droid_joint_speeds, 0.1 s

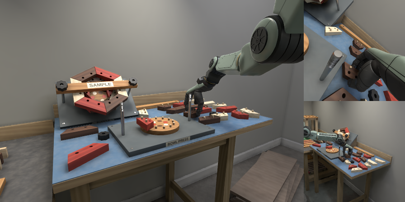R joints -10 25 61 20 -54 -35, 703 181 38, 0 0 -100, 79 61 0, 36, tips 19 27 148, 31 82 150, 8 83 149, -13 49 74. Torso joints 765. Base. Camera -154 251 281, 96 16 -22, 17 -99 -1

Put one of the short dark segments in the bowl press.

[-0.28, -0.13, 0.41, -0.43, -0.09, 0.76, 0.82, 0.000, 0.000, 0.000, 0.000, 0.000, 0.000, 0.000, 0.000, 0.000, 0.000, 0.000, 0.000, 0.000, 0.000, 0.000, 0.00]
